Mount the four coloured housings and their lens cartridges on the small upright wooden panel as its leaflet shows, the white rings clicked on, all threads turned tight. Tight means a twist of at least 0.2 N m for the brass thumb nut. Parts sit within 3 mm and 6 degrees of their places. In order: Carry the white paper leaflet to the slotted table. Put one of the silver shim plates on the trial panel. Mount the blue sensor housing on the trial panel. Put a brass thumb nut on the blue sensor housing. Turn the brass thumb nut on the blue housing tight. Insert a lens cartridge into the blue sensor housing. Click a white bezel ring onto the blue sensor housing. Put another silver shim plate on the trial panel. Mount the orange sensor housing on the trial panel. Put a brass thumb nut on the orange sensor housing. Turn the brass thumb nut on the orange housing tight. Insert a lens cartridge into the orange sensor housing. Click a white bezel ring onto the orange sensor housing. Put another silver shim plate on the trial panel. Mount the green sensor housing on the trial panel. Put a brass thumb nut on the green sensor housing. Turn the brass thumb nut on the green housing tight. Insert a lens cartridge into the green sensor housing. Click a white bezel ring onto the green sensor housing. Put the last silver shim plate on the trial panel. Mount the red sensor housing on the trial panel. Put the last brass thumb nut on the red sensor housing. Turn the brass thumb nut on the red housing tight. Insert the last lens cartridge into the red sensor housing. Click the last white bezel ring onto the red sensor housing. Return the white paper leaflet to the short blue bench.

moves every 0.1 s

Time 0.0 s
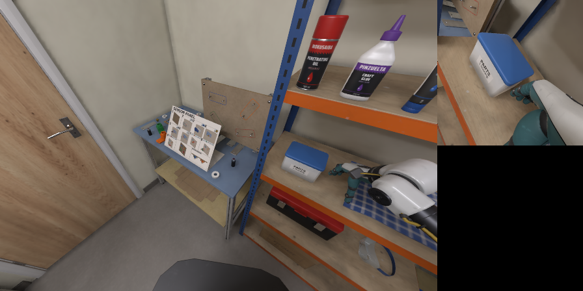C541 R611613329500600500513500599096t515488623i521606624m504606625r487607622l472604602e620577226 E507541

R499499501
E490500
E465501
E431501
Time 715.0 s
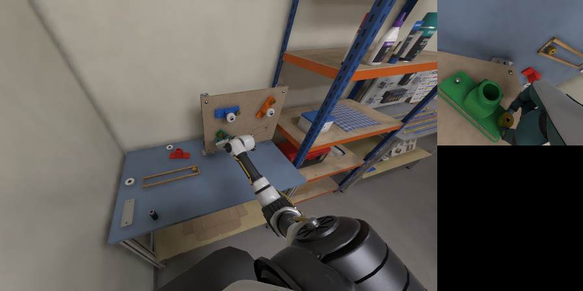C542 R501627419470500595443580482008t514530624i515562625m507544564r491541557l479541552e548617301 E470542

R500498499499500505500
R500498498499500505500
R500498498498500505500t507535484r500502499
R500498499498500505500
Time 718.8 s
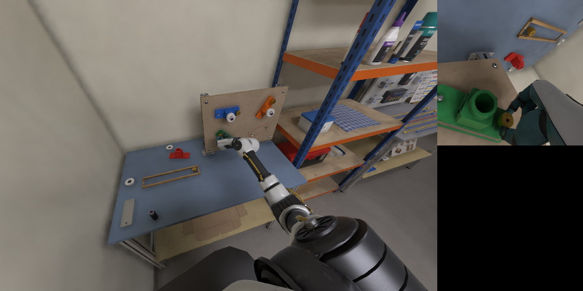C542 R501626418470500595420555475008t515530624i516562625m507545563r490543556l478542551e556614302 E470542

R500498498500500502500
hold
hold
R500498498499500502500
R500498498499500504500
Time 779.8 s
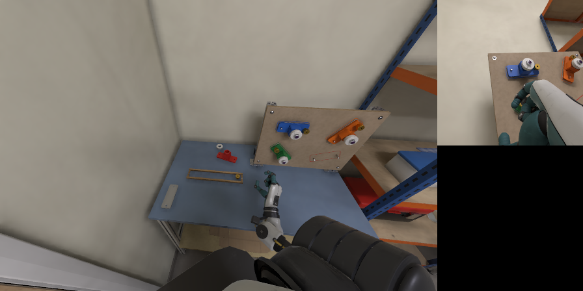C542 R545636354469514594555422529025t515519613i516574613m506544572r490540564l479539557e583613240 E470542

R459499507497483488500t500500499i500501499m500499500r500500501
R462499507497483487500t500502498i500498498m500500497r500501498l500500499
R466499507497484487500t500496498i500503498m500500501r500500501l500500501
R468499507497484487500
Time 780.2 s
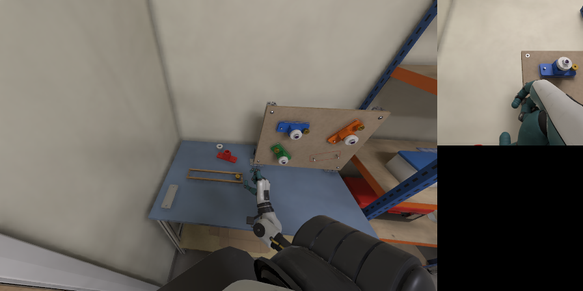C542 R531636356453524585533416542029t516516611i516577611m506544572r490540565l479539558e581614241 E470542

R469499506497485486500r500500502
R470499506498485486500
R470499506498485485500
R471500506498486485500
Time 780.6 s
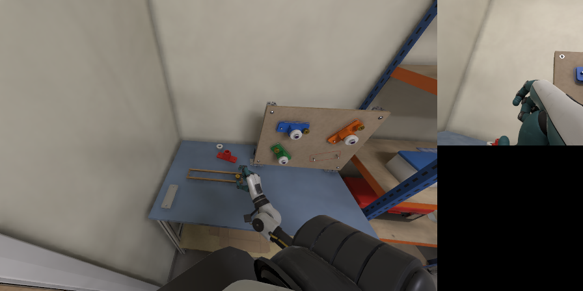C542 R519637358443537574507413549035t516512610i516581611m506544574r490541566l479539559e583614245 E470542

R471500506498486485500
R470501506498486485500
R470501507497487485500
R470502507497488484500e498503520
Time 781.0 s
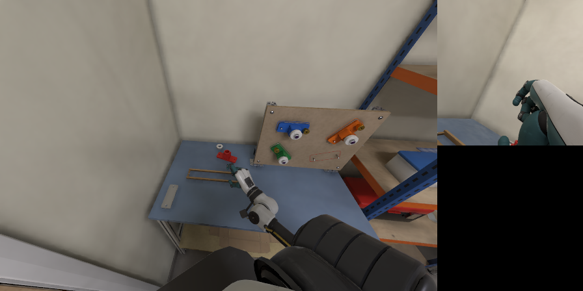C542 R507638360440551562481416550035t516512610i516581611m506544574r490541566l479539559e581616250 E470542

R469502507497488483500
R468503506496488483500
R469503506495489483500
R471503506494490482500
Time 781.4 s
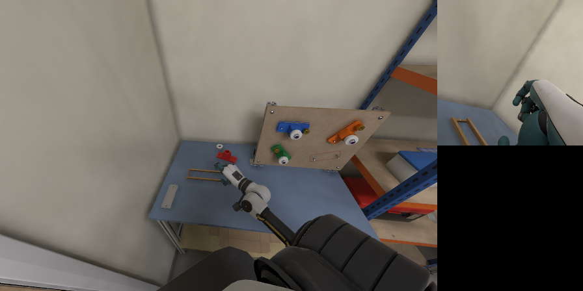C542 R496641361445567550455426550035t516512610i516581611m506544574r490541566l479539559e575620257 E470542

R474505506494490482500
R476506506493491482500
R480507506491492482500
R483507505490494482500
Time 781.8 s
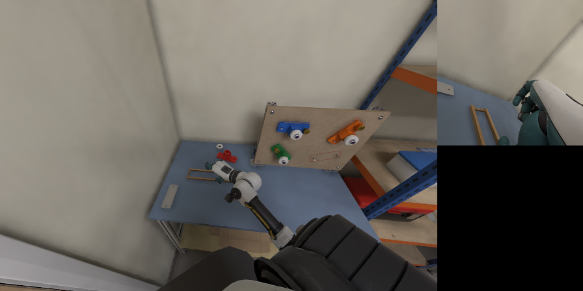C542 R488644363458583537433445550035t516512610i516581611m506544574r490541566l479539559e564625264 E470542

R489505503493495487500
R494502501
R498500499499499498500
hold
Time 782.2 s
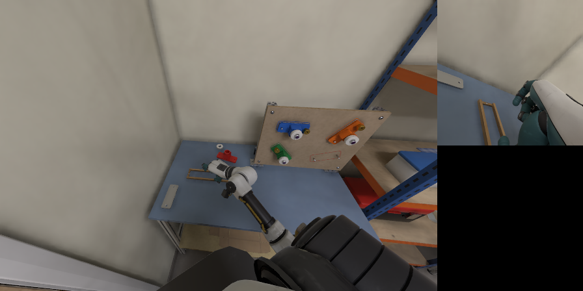C542 R487646364465588531427453550035t516512610i516581611m506544574r490541566l479539559e558627268 E470542

hold
B500500502
B500500511
B500499526
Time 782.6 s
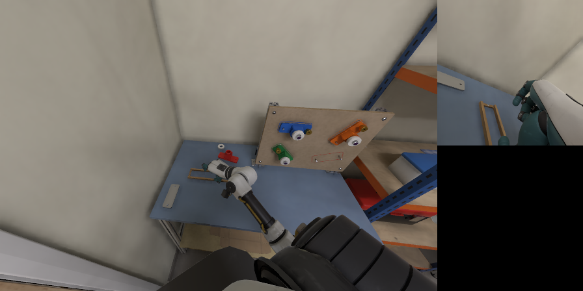C542 R486646364465588531427453550035t516512610i516581611m506544574r490541566l479539559e558627268 E470542

B500499542
B500499555
B500499565
B501498570
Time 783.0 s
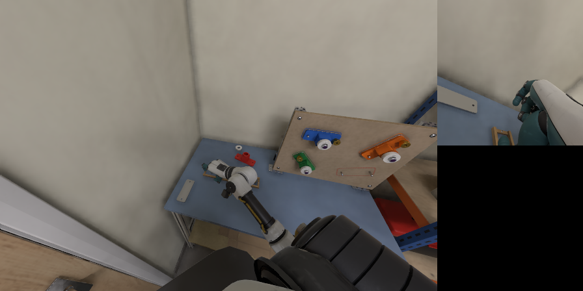C542 R486646364465588531427453550035t516512610i516581611m506544574r490541566l479539559e559627266 E470542

B501498571
B500498568
B500499560
B500499549
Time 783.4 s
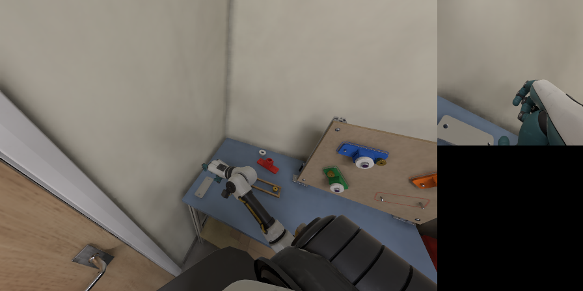C542 R486646363465588531427453550035t516512610i516581611m506544574r490541566l479539559e558627267 E470542

R499498499 B500499534
B500499517
hold
hold
